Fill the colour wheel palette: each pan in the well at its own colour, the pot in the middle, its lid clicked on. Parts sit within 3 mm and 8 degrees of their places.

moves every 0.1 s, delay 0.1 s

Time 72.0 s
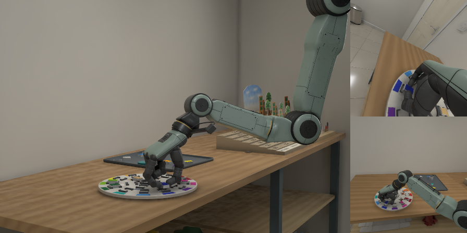C506 R492587603499600500411500455005t522539628i524572631m508554576r487552568e599548640

R500501500
R501502499
R501503499
R500504499
R500504500
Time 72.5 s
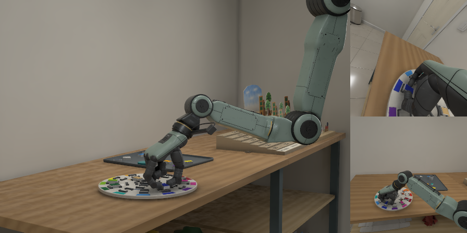C506 R492588603499600500410500455005t522539628i524572631m508554576r487552568e599549640

R500503500
R500502500
hold
Rt500504499i501494497
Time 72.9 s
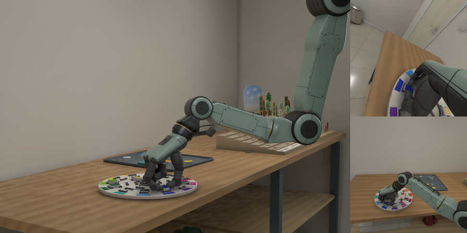C506 R492589603499600500410500455005t522539628i524572631m508554576r487552568e600549640

hold
Rt501503499i501495497
Rt500501499i500498499
Rt500500499i500501500
Rt500499500
Ri500501500
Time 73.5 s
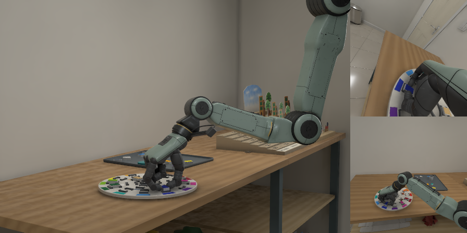C506 R492589603499600500410500455006t522538628i524573631m508554576r487552568e599549640

Rt500499500i500501500
Rt500498500i500502500
R500499500
R500496500
R500492500t500501501m500499505r500498505
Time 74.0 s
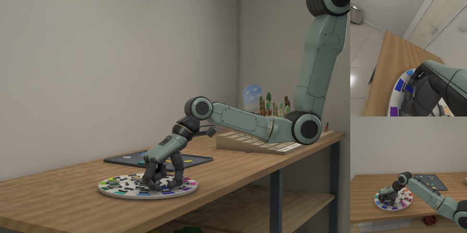C506 R492589602500600500410500455010t522536628i524575631m508554576r487552568e600549640

R500490502m500498509r500499506
R501490510m500498509r500499506
R501491519m500500507r500499506
R502494530499501500500m500500505r500498505
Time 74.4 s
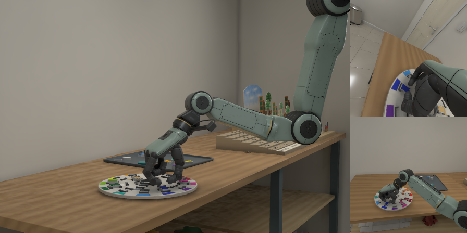C506 R493585607499600500410499456008t522537629i524576631m508552586r487550575e600549641

R502496539r500498505
R502497546499501499500m500500502
R502498550499501499500
R503499551499501499500
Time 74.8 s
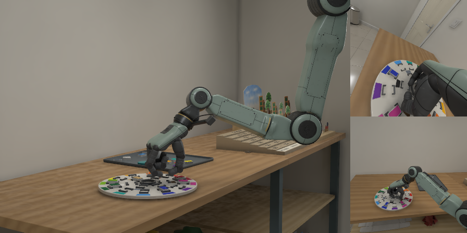C506 R493583623500600498410499457008t522537629i524576631m508552589r487548580e601549644

R503499551499501499500
R503500552499502499500
R503500552499502499500
R503500551499501499500
